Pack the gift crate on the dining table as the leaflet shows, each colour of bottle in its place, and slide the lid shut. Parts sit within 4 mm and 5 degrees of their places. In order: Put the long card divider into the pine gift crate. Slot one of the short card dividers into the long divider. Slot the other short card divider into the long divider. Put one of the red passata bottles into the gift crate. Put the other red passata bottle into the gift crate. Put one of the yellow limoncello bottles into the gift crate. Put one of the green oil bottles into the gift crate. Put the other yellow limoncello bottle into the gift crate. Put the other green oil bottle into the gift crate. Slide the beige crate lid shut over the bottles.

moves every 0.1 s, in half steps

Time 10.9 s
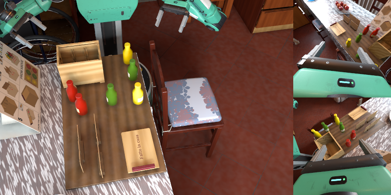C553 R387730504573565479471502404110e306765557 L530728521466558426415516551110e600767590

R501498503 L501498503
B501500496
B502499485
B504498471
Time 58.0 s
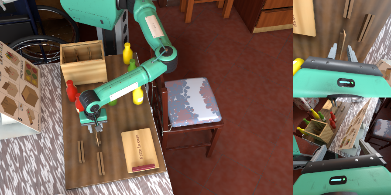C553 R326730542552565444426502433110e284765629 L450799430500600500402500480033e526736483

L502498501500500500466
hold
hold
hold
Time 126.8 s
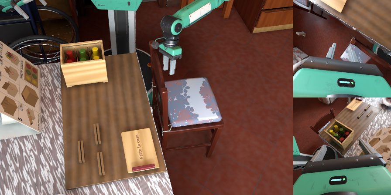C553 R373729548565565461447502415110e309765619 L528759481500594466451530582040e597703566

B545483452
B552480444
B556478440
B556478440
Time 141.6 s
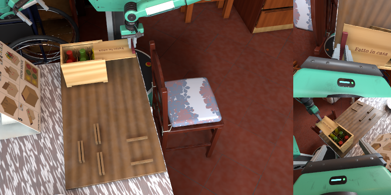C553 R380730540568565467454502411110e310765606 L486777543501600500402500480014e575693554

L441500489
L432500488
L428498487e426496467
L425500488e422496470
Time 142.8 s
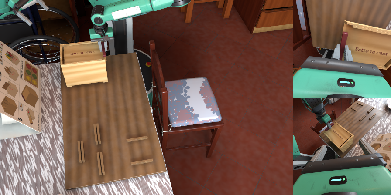C553 R380730540568565467454502411110e310765606 L450777536501600499402500480014e539694541

L487500499
hold
hold
hold
L499500502501500503513
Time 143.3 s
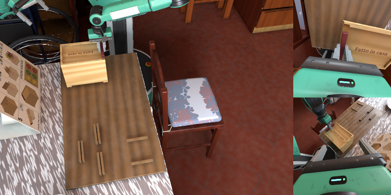C553 R380730540568565467454502411110e310765606 L449777535500600499402500481014e538694540

hold
hold
hold
L505488503500500500500
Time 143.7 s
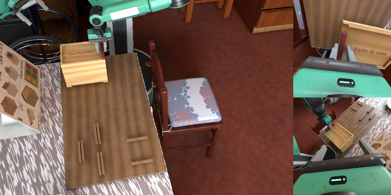C553 R380730540568565467454502411110e310765606 L448777535500600500402500481027e538694540

L505470503
L506450506496500502500
L510438511490500508500
L516432520484500514500
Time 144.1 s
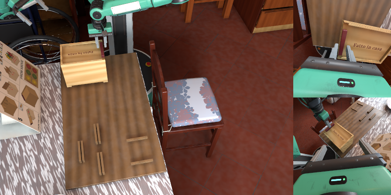C553 R380730540568565467455502411110e310765606 L449768536497600497402497481027e541690543

L522430526479500518500
L522430528477500518540e554450539
L522436528479500515540
L518448523483500513540
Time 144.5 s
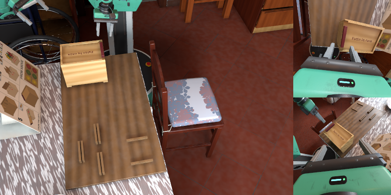C553 R380730540568565467455502411110e310765606 L454754541485597481403482482061e552679551

L514464516489500510500
L508478510494500506500
L506490506
L502496504
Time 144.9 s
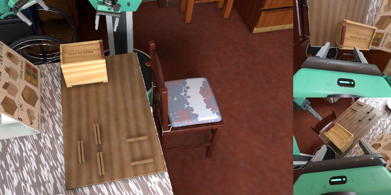C553 R380730540568565467455502411110e310765606 L455749544481595475404476484080e557677554

hold
hold
hold
hold
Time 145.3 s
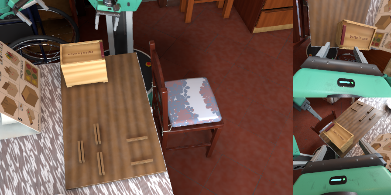C553 R380730540568565467454502411110e310765606 L455749544481595475404477484080e557677554

hold
hold
hold
hold
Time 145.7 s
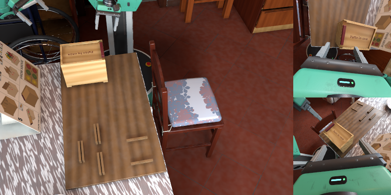C553 R380730540568565467454502411110e310765606 L455749544481595475404477484080e556677554

done
